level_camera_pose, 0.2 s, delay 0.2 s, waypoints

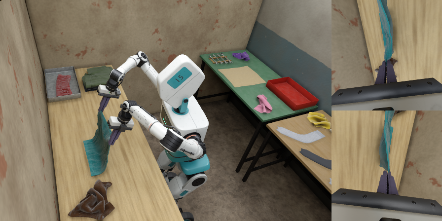R -287 1053 1163, -36 92 -15, -85 -39 -36, 3. L -184 1062 916, -36 92 -15, 85 39 36, 4. Base. Camera 2134, 7 66 75, 99 -11 0
R428763541464592485415461464003 L454766479464592485585539536004 B500500500

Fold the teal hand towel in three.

R439773545467594486414465464000 L464775483467594486586535536000
